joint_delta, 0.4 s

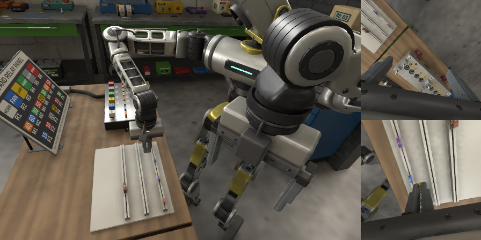R joints 92 48 -113 122 -101 70 18, 352 -176 74, 0 0 -100, 83 -55 0, 4. L joints 122 37 -100 85 -66 102 -132, 464 192 368, 0 0 -100, 0 100 0, 110. Torso joints 430. Base. Camera 695 229 634, -62 -48 -62, -65 75 8

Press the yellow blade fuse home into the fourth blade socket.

R528765441604448508346496 B500500500
